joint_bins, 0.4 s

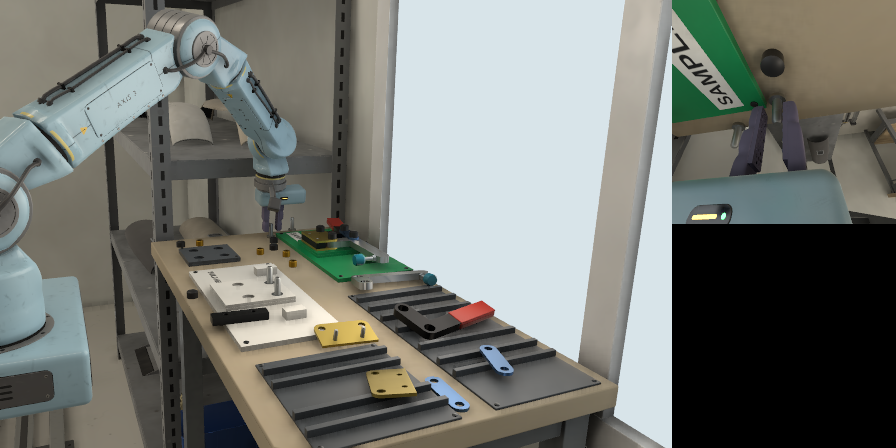R joints -25 52 12 79 -16 51 -69, 580 358 21, 1 16 -99, -100 0 -1, 18. Torso joints 529. Base. Camera 160 -897 352, 41 88 -24, 91 -42 3

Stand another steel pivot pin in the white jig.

128 128 128 128 128 129 128 0 128 128 128 128
